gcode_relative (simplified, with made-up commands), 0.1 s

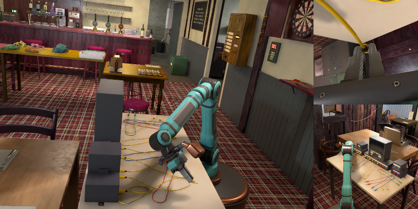R 517 596 75, -58 46 -67, -62 -78 1, 11. Camera 1056 1527 767, -32 -89 -32, -95 30 12

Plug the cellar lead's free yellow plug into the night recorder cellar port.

G91 G1 X5.7 Y-8.6 Z0.5 A-0.1 B0.0 C-4.2 S0.2
